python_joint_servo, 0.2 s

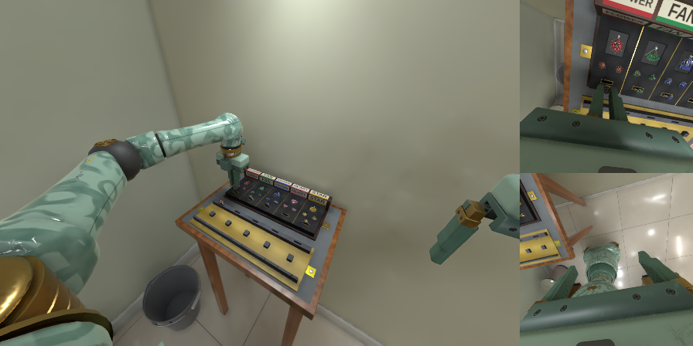R joints 126 39 -89 113 -106 121 -145, 418 -145 214, 0 0 -100, 0 -100 0, 110. L joints 97 57 -84 79 124 -112 59, 560 404 47, 0 0 -100, 0 -100 0, 11. Torso joints 263. Base. Head 32 34. Camera 173 48 434, 70 45 -55, 54 -84 0
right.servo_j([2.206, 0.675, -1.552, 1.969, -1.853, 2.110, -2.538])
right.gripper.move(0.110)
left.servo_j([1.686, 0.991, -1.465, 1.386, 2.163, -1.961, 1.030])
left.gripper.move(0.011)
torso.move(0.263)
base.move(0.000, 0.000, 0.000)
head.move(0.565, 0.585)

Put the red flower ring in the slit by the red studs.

left.servo_j([1.662, 0.988, -1.462, 1.381, 2.138, -1.933, 1.013])
left.gripper.move(0.000)
